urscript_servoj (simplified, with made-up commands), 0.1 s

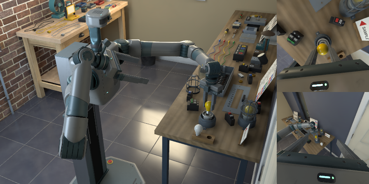R joints 80 60 -6 133 -72 90 48, 422 -248 556, 62 65 -43, 62 -75 -23, 128. L joints 82 36 -80 93 -96 95 119, 653 208 124, 0 0 -100, 89 -45 0, 44. Torso joints 750. Base. Camera 883 -1273 1155, -36 77 -53, 92 40 -4
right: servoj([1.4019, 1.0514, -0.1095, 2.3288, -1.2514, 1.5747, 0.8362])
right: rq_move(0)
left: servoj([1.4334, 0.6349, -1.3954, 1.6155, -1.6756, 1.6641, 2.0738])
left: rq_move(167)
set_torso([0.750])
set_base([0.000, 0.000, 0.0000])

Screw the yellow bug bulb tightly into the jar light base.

left: servoj([1.4237, 0.6355, -1.3990, 1.6182, -1.6837, 1.6551, 2.0752])
left: rq_move(181)
set_base([0.000, 0.000, -0.0001])
